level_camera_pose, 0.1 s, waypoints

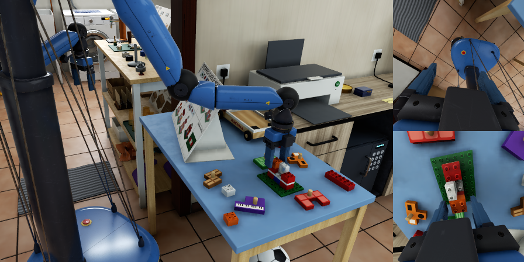R 286 564 906, 0 100 0, -89 0 -46, 52. L -473 458 1318, 0 100 0, 80 0 -60, 94. Base. Camera 631, 1 45 89, 100 -3 0
R571641476500600500411500454052 L382614580500600500580500440094 B500500500

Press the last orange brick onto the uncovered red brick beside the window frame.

R571636476
